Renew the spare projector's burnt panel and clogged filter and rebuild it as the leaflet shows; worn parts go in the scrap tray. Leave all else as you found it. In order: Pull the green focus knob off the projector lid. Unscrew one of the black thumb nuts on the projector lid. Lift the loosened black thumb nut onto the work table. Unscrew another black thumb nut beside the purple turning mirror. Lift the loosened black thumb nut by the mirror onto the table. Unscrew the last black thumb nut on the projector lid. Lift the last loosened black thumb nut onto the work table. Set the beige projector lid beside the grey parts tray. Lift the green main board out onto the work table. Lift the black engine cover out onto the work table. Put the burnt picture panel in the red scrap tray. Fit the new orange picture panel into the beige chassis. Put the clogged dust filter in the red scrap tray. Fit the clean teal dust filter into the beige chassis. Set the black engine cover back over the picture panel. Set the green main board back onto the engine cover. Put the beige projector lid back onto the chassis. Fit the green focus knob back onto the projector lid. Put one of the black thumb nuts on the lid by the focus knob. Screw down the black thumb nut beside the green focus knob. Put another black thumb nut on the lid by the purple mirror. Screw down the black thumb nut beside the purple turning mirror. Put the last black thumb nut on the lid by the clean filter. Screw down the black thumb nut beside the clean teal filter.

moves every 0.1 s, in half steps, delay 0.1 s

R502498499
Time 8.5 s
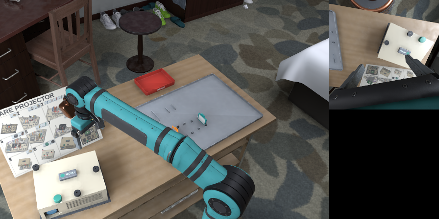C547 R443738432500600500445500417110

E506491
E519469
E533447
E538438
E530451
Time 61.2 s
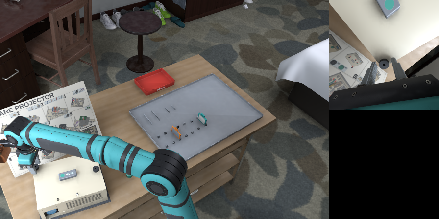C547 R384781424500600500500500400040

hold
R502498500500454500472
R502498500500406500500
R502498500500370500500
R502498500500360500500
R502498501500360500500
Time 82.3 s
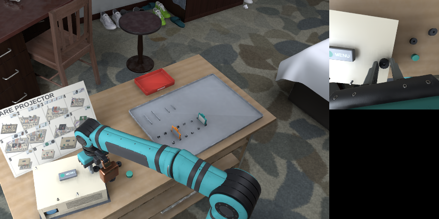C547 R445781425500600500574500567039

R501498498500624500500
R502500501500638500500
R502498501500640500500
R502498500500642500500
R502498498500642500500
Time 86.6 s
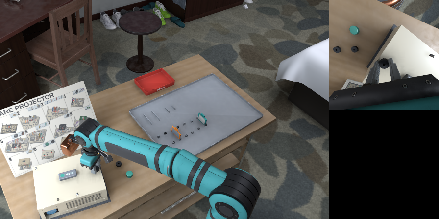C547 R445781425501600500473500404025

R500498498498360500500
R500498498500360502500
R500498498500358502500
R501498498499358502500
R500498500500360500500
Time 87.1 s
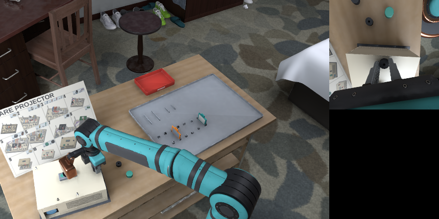C547 R445781425500600500570500428025

R499498498500360500500
R499498498500360500500
R499498498500358500500
R500498498500358500500
R500498498500366500500
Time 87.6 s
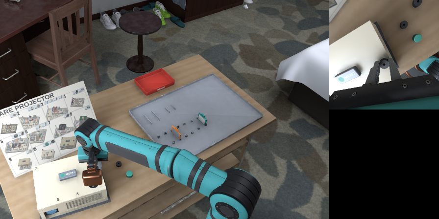C547 R445781425500600500597500524025

R501498498500406500500
R501498498500458500515
R501498498500530500500
R501498499500588500500
R501498498500626500500
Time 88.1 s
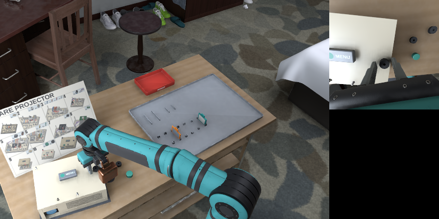C547 R445781425500600500580500559040

R501498498500640500500
R503498499500642500500
R502496500500642500500
R502496500500640500500
R502498499500640500500
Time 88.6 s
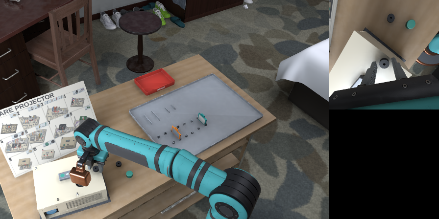C547 R445781425500600500593500463040

R502498499501640502500
R502498499501640502500
R501498498502640501500
R501498498500640500500
R502498499500642500500
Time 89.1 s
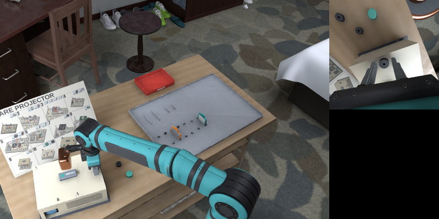C547 R445781425500600500515500401040

R502498500500642500500
R502498500500642502500
R502498499503640501500
R502498499502640499500
R501498499501640499500
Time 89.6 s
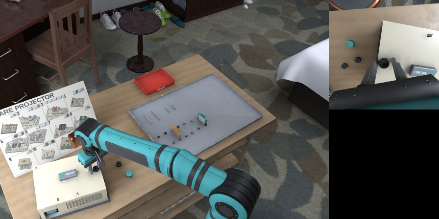C547 R445781425500600500422500438040

R501498498500640500500
R501498498500640500500
R502496498500640500500
R502498500500634500500
R502498499500594500500
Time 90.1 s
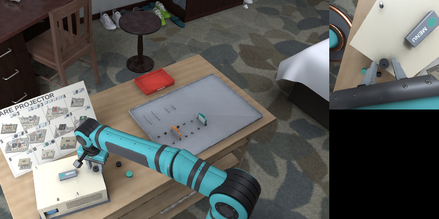C547 R445781425500600500407500536040

R502498499500542500472
R502498499500470500500
R502498499500412500500
R500498500500374500500
R500498500500362500500
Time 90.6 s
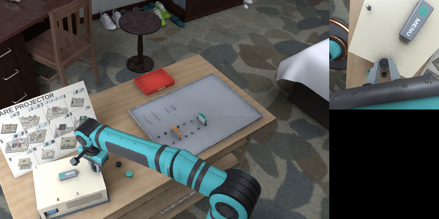C547 R445781425500600500407500536023

R500498500500360500500
R500498500500358500500
R500498500500358500500
R500498500500358500500
R500498500502360501500
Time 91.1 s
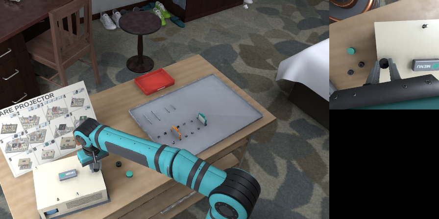C547 R445781425501600500422500438023

R500498500500360503500
R500498500499360503500
R500498500501360502500
R500498498500360500500
R500498498500358500500
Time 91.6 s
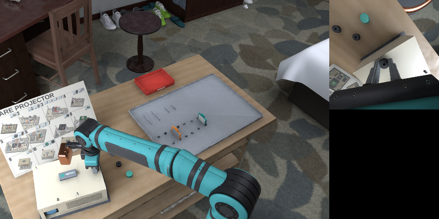C547 R445781425500600500514500401023

R500498498500358500500
R500498500498358499500
R500498500498360499500
R500498500497360500500
R499498498500360500500
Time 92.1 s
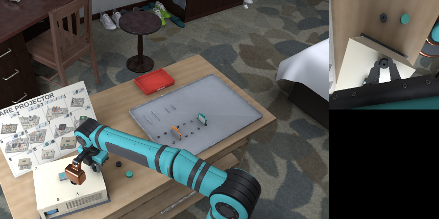C547 R445781425500600500593500462023

R499498498500360500500
R500498498500358500500
R500498498500366500500
R501498498500406500500
R501498498500450500500
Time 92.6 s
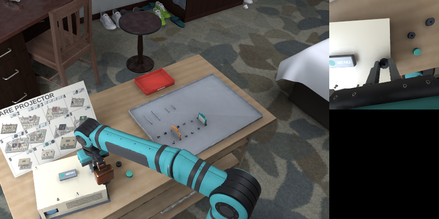C547 R445781425500600500580500559023

hold
hold
hold
hold
R501498499500546500517
R501498499500594500500
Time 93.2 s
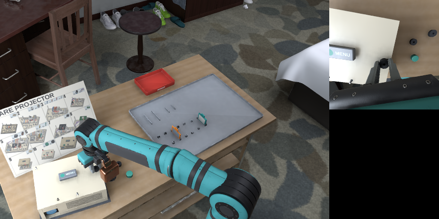C547 R445781425500600500572500569023

R501498498500630500500
R501498498500640500500
R502498501500640500500
R502498500500640500500
R502498500500640502500
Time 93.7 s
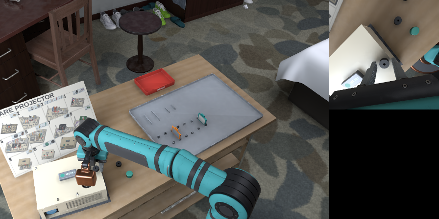C547 R445781425501600500599499483040

R501496498501642502500
R502496499501642502500
R502498499500640500500
R501498498500640500500
R501498498500640500500
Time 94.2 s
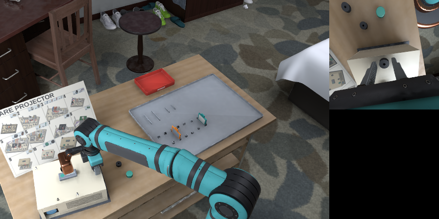C547 R445781425500600500535500406040

R502498499502640500500
R502498500502640500500
R502498500502640500500
R502498499500642500500
R502498499500642500500
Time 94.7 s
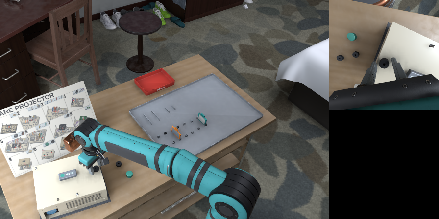C547 R445781425501600500437500422040

R501498499501642501500
R501498498502640501500
R501498498500640500500
R502498498500640500500
R502498500500640498500
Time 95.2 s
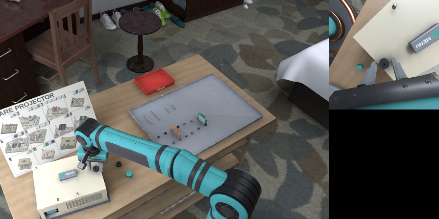C547 R445781425500600500401500516040

R502498499499640498500
R502498499500634500500
R502498499500594500500
R501496498500542500472
R501496498500470500500
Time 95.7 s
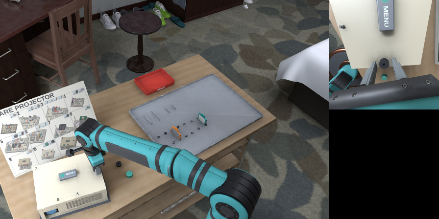C547 R445781425500600500452500588038

R501498498500412500500
R501496498500374500500
R501496498500360500500
R502496499500358500500
R502496499500360500500
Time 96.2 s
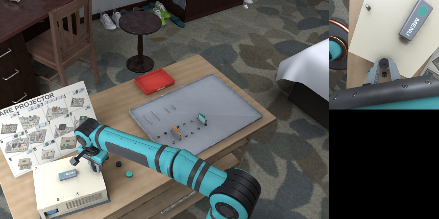C547 R445781425500600500407500536024

R502496499500360500500
R502494500500360500500
R500494498500358500500
R501494498500360500500
R501494498500360500500
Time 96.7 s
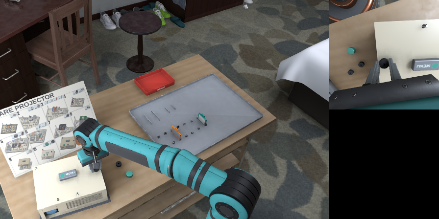C547 R445781425500600500422500438024

R501494499500360500500
R502494499500358500500
R502492499500358500500
R502492500500358500500
R500492498500360500500
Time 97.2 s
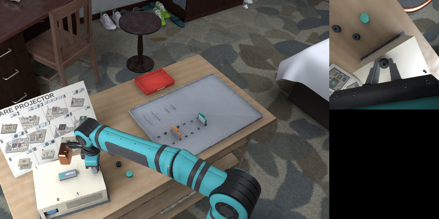C547 R445781425500600500514500401024

R500492498500360500500
R501492498500360500500
R501490498500360500500
R502490499500360500500
R502490499500358500500
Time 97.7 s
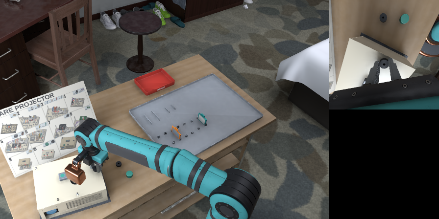C547 R445781425500600500593500462024

R502490499500358500500
R502490500500358500500
R500488498500368500500
R501488498500406500500
R501490498500450500500
